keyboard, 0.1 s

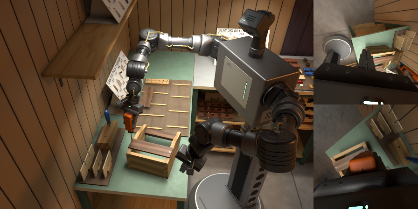R -168 965 996, -18 95 -26, -86 -2 51, 42. L 81 953 702, -28 95 15, -84 -32 45, 0. Base. Camera 1264, -2 65 76, 100 3 0

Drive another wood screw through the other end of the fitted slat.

R> f2 x10 L> z5
